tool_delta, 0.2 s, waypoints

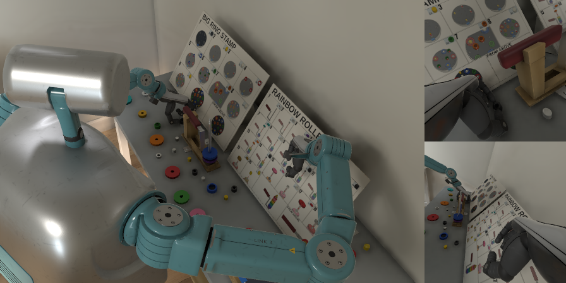R 210 972 844, -31 95 4, 11 0 99, 12, tips 17 28 106, 17 67 107, 6 43 74. L -94 1173 1221, 15 95 -27, -88 0 -48, 12, tips 18 -28 106, 17 -66 107, 6 -43 75. Base. Camera 1975, 1 72 69, 100 -1 0

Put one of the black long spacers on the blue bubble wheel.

R500500500t500500500i500500500m500500500 L500500506500500500496t500496500i501504500m500499500 B500500500
